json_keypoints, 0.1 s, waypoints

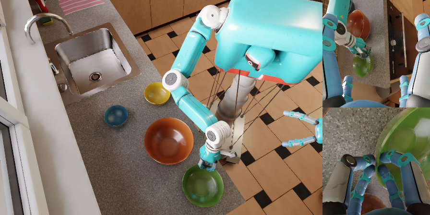R 584 -139 61, 33 1 -94, 71 -66 25, 11, tips 0 -12 123, 16 0 123, 0 12 124, -11 0 123. L 436 95 283, -13 -82 -56, -96 24 -13, 126, tips 0 73 123, 73 0 123, 0 -73 123, -73 0 123. Camera 844 -239 954, -47 -16 -87, -29 96 -2
{"right": {"points": [544.1, -139.6, 174.7, 572.9, -128.7, 57.7, 594.9, -149.0, 65.3], "thumb": [0.0, -12.0, 123.0], "index": [16.4, 0.0, 123.0], "middle": [0.0, 12.3, 123.9], "ring": [-10.8, 0.0, 123.4]}, "left": {"points": [451.7, 193.2, 350.8, 366.1, 112.7, 273.7, 506.6, 77.5, 292.8], "thumb": [0.0, 72.7, 123.1], "index": [72.8, 0.0, 123.1], "middle": [0.0, -72.8, 123.1], "ring": [-72.8, 0.0, 123.1]}}

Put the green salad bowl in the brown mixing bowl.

{"right": {"points": [544.2, -139.3, 174.3, 574.4, -129.8, 57.8, 593.4, -147.4, 64.4], "thumb": [0.0, -7.5, 123.0], "index": [16.5, 0.0, 122.5], "middle": [0.0, 11.8, 122.9], "ring": [-4.9, 0.0, 123.4]}, "left": {"points": [451.1, 193.2, 351.3, 365.6, 112.8, 274.2, 506.0, 77.6, 293.4]}}
